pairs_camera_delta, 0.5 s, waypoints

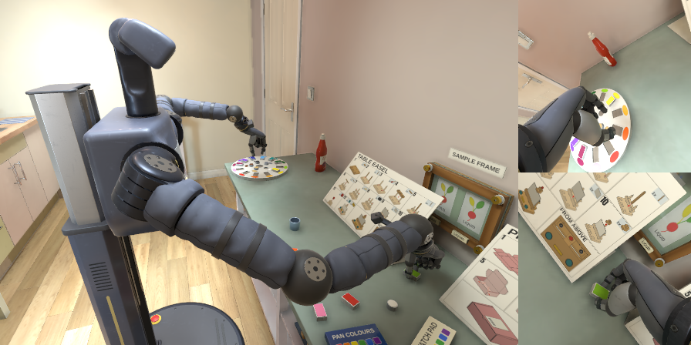R 432 276 798, 2 91 41, 79 -27 56, 12, tips 15 28 125, 15 65 126, 6 44 74, -10 40 66, -21 39 60. L -5 -93 1334, 2 91 41, -84 24 -49, 19, tips 16 -23 125, 15 -70 126, 7 -43 74, -10 -40 66, -21 -39 60. Base. Camera 604, -2 -91 -41

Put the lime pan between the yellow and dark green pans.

R: position x=-2 y=-32 z=-14 rotation rx=-0.1 ry=-0.8 rz=+0.0 grip=-12 thumb thumb_x=+1 thumb_y=+15 thumb_z=-5 index index_x=+2 index_y=-14 index_z=-5 middle middle_x=+0 middle_y=+0 middle_z=-5 ring ring_x=+0 ring_y=+0 ring_z=-5 little little_x=+1 little_y=+0 little_z=-3 | L: position x=+0 y=+0 z=+1 rotation rx=+0.0 ry=-0.1 rz=+0.1 grip=+1 thumb thumb_x=+0 thumb_y=+0 thumb_z=+0 index index_x=+0 index_y=+0 index_z=+0 ring ring_x=+0 ring_y=+0 ring_z=+0 little little_x=+0 little_y=+0 little_z=+0 | base forward=+0 left=+0 turn_left=+0.0
